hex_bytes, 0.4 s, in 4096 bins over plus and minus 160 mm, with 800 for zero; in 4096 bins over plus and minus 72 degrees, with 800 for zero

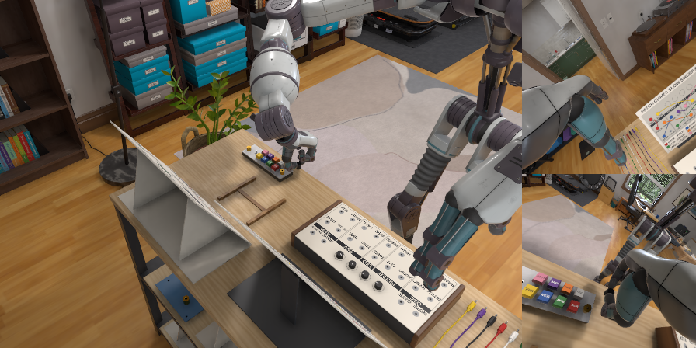R 112 886 1046, -1 100 0, 83 0 56, 4, tips 24 39 133, 27 73 135, 9 55 79. L 262 453 369, 0 100 0, 86 0 51, 119, tips 22 14 152, 30 -130 154, 6 -130 154. Base. Camera 936, -1 66 75, 100 1 0

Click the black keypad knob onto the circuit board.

CF467973B8047F5783FFF7F88107FB800800800800800800800800800800800800000800800800800800800800800800800800800
